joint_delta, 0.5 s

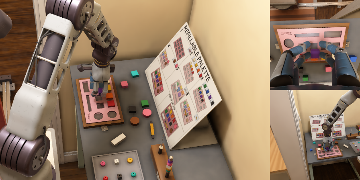R joints -53 39 111 9 34 -44, 565 419 62, -11 1 -99, 1 100 0, 22, tips 18 -19 146, 18 19 146, -18 20 147, -18 -20 147. Torso joints 416. Base. Camera 373 -773 1401, 19 65 -74, 98 -21 6

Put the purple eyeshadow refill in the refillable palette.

R499508513530491470501t500500500i500501500m500495498r500505498 B500500500
